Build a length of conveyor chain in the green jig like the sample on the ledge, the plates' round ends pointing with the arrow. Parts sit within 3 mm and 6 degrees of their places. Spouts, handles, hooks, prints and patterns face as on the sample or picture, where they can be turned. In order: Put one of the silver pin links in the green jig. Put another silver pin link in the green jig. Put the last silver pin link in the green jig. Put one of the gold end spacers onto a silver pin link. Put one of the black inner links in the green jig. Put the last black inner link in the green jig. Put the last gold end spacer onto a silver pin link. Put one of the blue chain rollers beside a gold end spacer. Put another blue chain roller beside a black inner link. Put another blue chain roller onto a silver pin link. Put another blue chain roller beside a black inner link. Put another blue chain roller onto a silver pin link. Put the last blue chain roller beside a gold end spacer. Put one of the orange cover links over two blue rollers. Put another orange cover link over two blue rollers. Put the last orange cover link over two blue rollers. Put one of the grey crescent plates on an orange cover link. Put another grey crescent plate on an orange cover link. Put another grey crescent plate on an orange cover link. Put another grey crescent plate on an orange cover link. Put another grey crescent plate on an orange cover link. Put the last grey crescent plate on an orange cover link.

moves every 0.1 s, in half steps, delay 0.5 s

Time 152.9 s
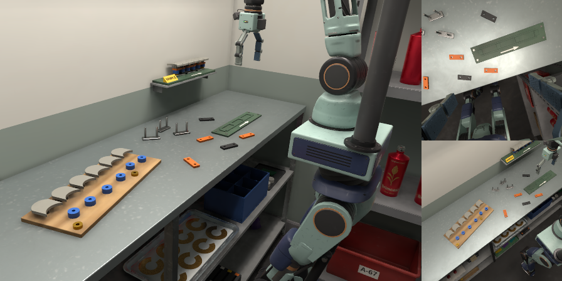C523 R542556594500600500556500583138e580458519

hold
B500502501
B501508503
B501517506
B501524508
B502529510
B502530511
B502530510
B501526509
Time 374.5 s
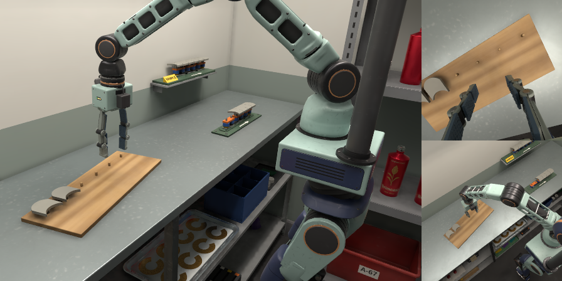C523 R436603481496600501552501586061e516487473

R465546455499494502500
R481548479
R492538494
R496522499
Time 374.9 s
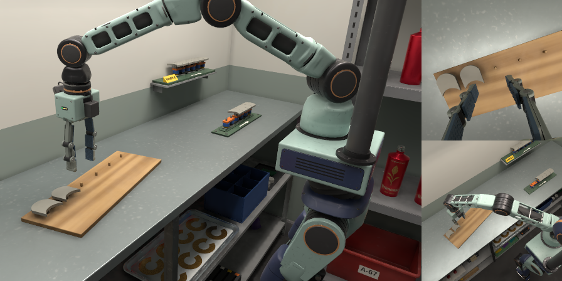C523 R421603459496600502534500594061e508502465

R497508500
hold
R500500500
hold
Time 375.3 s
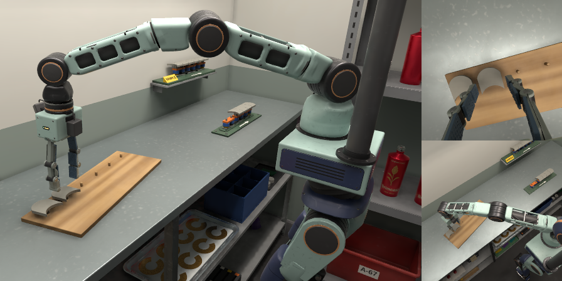C523 R414614451496600502531500595061e502519461

R500500500
R500506500
R502512501
R503516500
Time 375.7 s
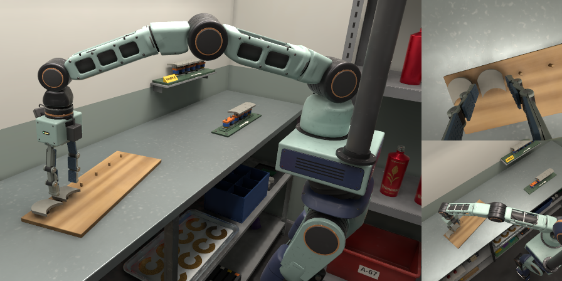C523 R414615451495600502531500595061e501520461

R500516500
R500514500
R500510500
R500506500
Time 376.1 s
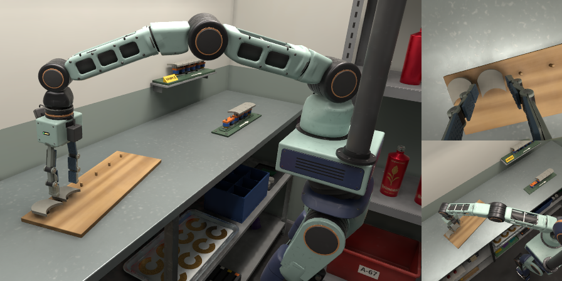C523 R414616451495600501531500595061e501520461

R498502499500500500483
hold
R500500497
hold
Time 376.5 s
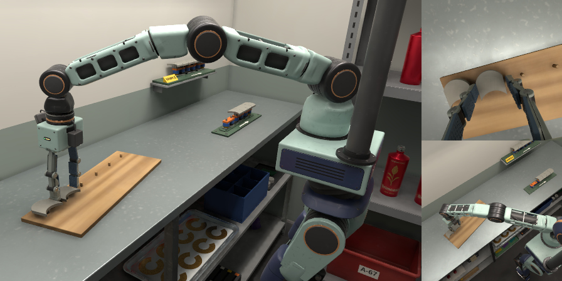C523 R414619451495600502531500595061e501521461

hold
hold
R500490500
R500480500
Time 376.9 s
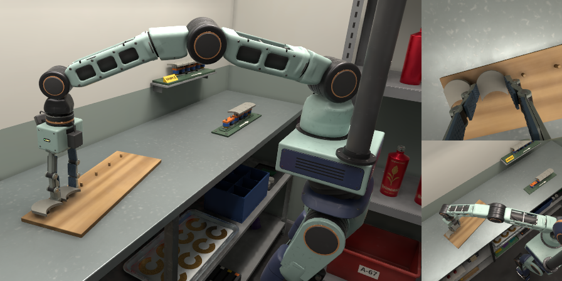C523 R414619451495600501531500595055e501522461

R500468500
R502458501
R509440510500502500500
R522424526500506500500e524430502
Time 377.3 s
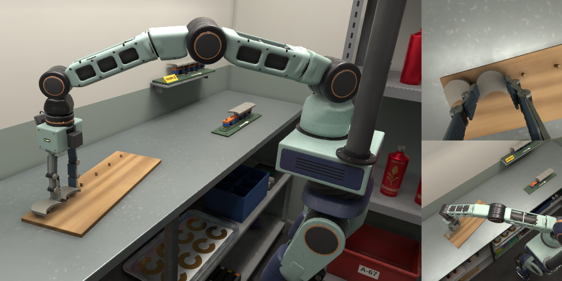C523 R414619450495600502531500595055e501522461

R540434552500510500500
R556456573501514498500
R568482590500522497500
R576494600500528497500
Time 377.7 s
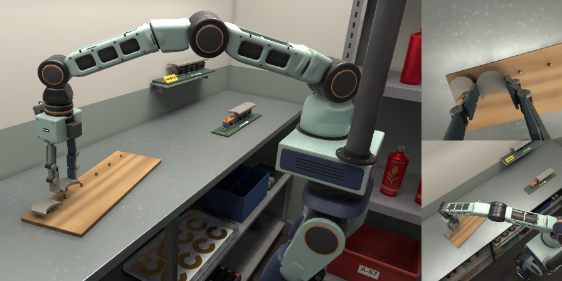C523 R414611451495600501531500595055e502518461

R579500602500534497500
R577500601500538497500
R576502600500538497500
R577502601500538497500
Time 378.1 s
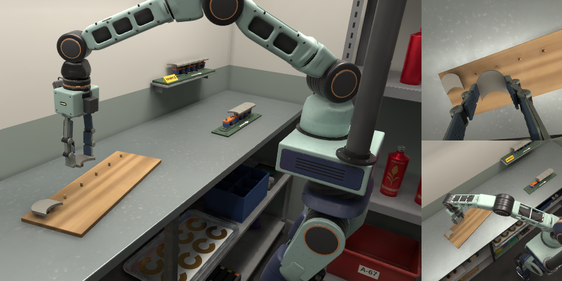C523 R424599463495600502539500592055e509500464

R577500601500538497500
R577500601500538497500
R576500600500538497500
R577500601501538498500
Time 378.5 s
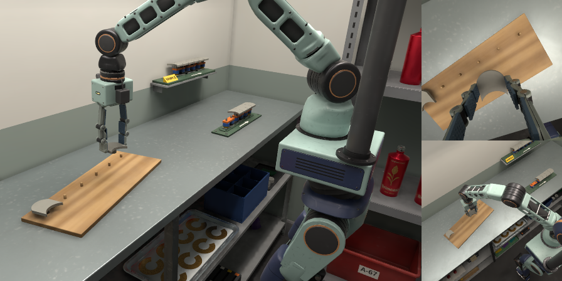C523 R440599486496600502562501578055e518486472

R576500600501538498500e519484527
R577500601501540498500e515488528
R576500600500538497500e514492533
R576500602500538497500e513494537
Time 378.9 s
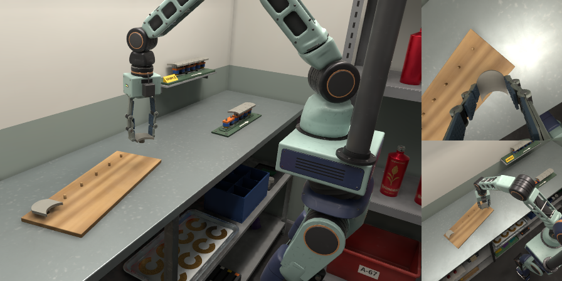C523 R457599508498600502582500557055e525478479

R576500602501538498500e512498539
R576500600501538498500e509500539
R574500598501538498500e507504542
R577500601501538498500e505506544
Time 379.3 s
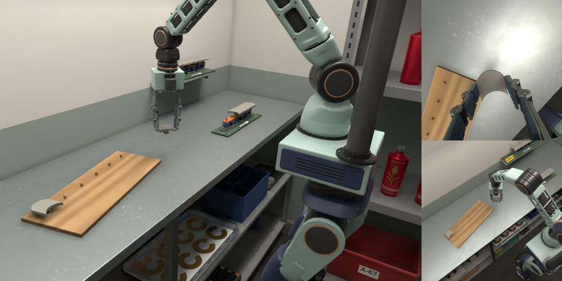C523 R473599530499600503595500531055e529474486

R575500601503538500500
R576500602503538500500
R576500600503538500500
R577500601503536500500
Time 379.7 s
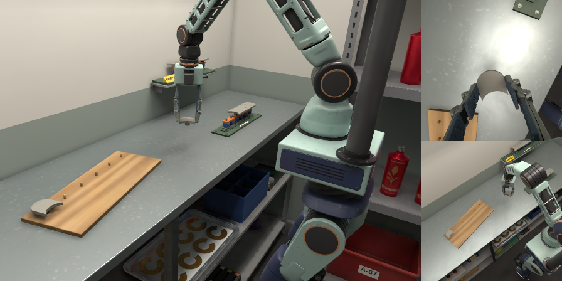C523 R489599553501600503600499502055e532474495

R575500601503530500500
R575500601503524500500
R569500592501516498500
R561502580501512498500
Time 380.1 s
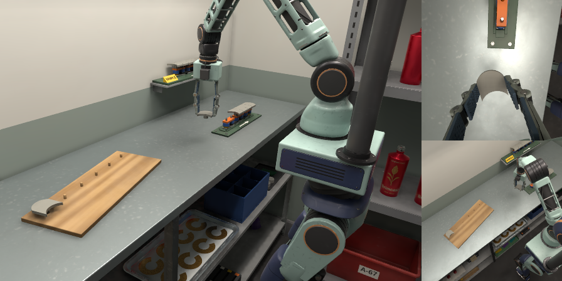C523 R506599575502600503596499474055e533476506

R545512561
R531520541502502501500
R515522523
R504518508
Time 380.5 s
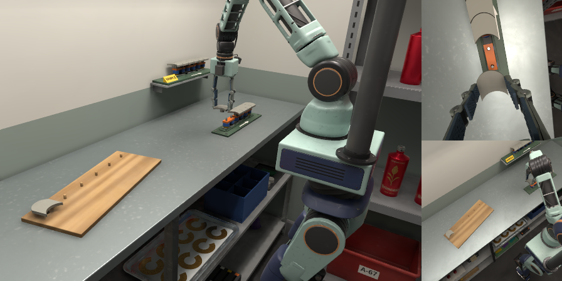C523 R522599597503600504589499454055e535481519

R498510499
hold
hold
hold
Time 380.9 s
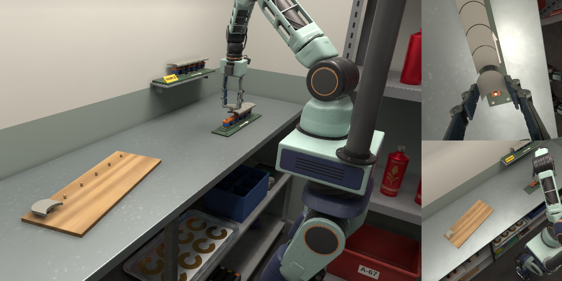C523 R531602609503600504587499450055e537487530

R500508503
R500516503500502500500
R500516503
R500512500
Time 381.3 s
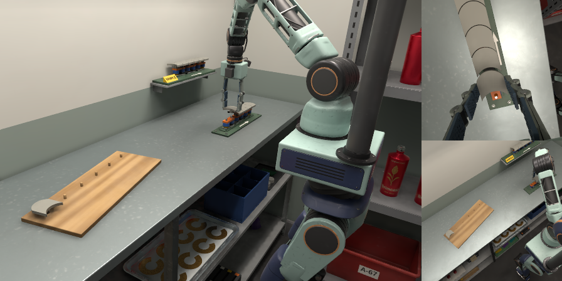C523 R531604610503600504587500450055e537488531

R500510500
R500510500
R500508500
hold
hold
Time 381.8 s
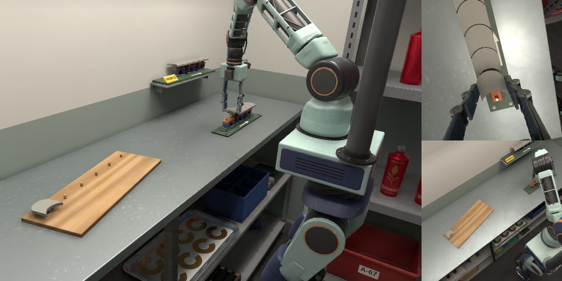C523 R531607610503600504586499449055e537489533

hold
R500510500
R500516500
R500522500
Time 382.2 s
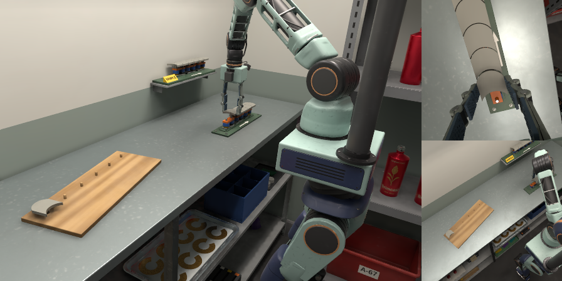C523 R531608610503600504586499449055e536490533

R500528500
R500528500
R500526500
R500528500
hold
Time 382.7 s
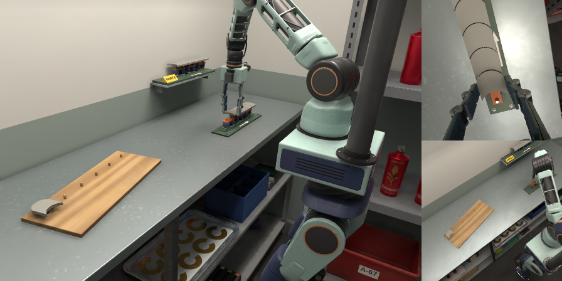C523 R531609610503600504586500449055e536491533

hold
R500514500
R500504500
R500502500
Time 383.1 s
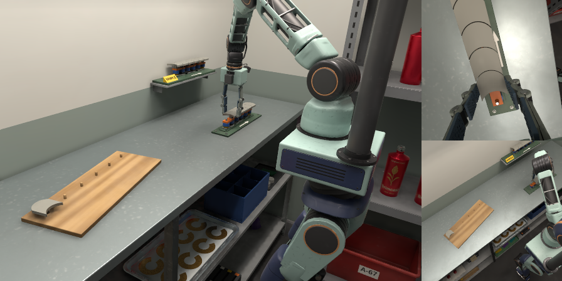C523 R531611610503600505586500449055e536491534

R500502500500500500510
R500502500500500500506
hold
hold
hold
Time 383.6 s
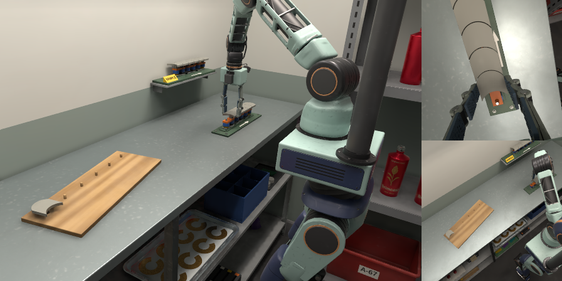C523 R531610610503600504586500449055e536491534

hold
R500484500
R497468495e497488485
R485462480500498500500
R471466457500496500500
R451480431500492500500
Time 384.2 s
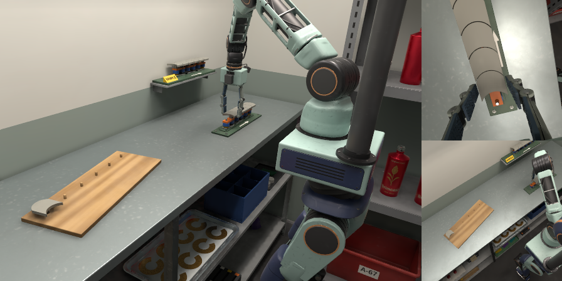C523 R531611610503600504586500449061e536491534

R435492409499488502500
R428500399499482502500
R426502395499476502500
R426500395499470502500
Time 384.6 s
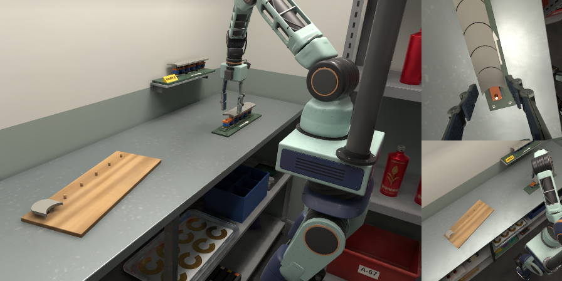C523 R530605608503600504587500450061e536488530

R425500396499468502500
R425500396500466503500
R425500393500462503500
R426500395500462503500
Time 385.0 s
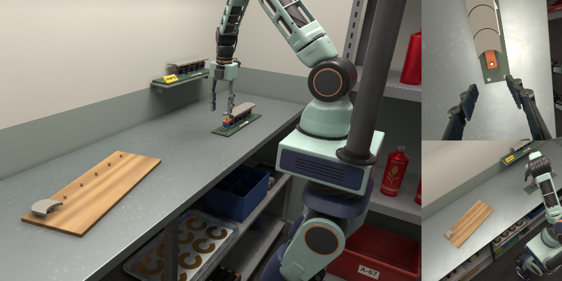C523 R517603590501600505591501458061e534480517

R427500397500464503500
R426500395500464503500e493494450
R425498396502464504500
R426500395502464504500
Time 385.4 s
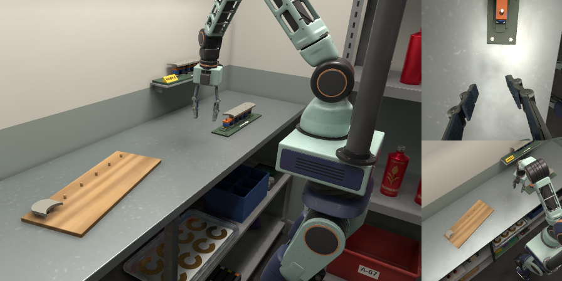C523 R499603564498600505599502484061e534474501

R427500397502464504500
R425500396502462504500
R424500395503462503500
R425500396503464503500
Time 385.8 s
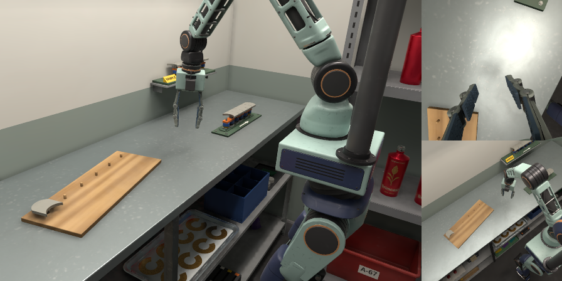C523 R485602544496600505600504509061e533472493

R426500395503464503500
R427500397505464504500
R425500396505464504500
R425500396505464504500
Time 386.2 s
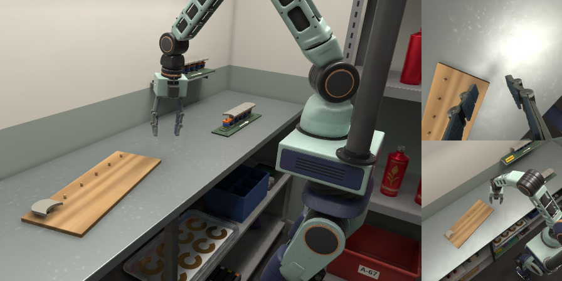C523 R469602520492599505593506536061e531473483

R425500396505464504500
R424498395505464504500
R424500395505464504500
R427500397505466504500e470548454
